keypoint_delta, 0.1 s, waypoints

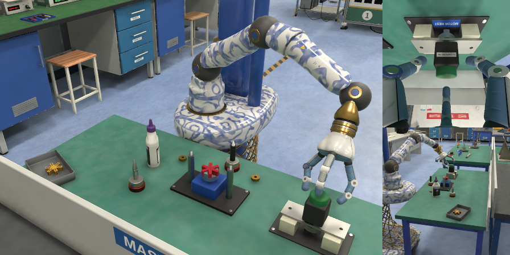R 314 591 698, -36 77 -53, 50 -32 -81, 84, tips 0 -50 146, 43 25 146, -43 25 146. Base. Camera 715, -1 50 86, 100 1 0

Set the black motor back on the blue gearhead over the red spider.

R491517487498502504502498497t500500500i500501500m501500500 B500500500
